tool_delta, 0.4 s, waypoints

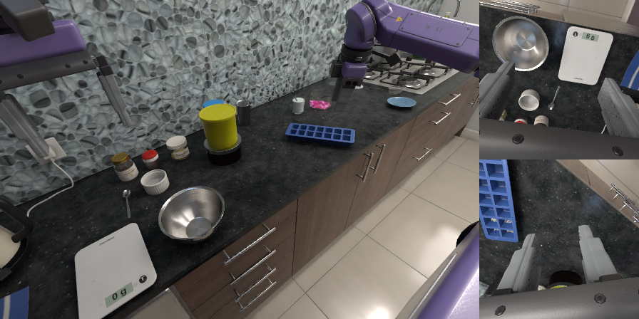R 257 288 608, -8 99 14, -16 13 -98, 44. L -227 129 264, 0 100 0, -82 0 -57, 94. Camera 542, -7 61 79, 99 11 0

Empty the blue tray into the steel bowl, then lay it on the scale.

R555453556506491451488 L500500500
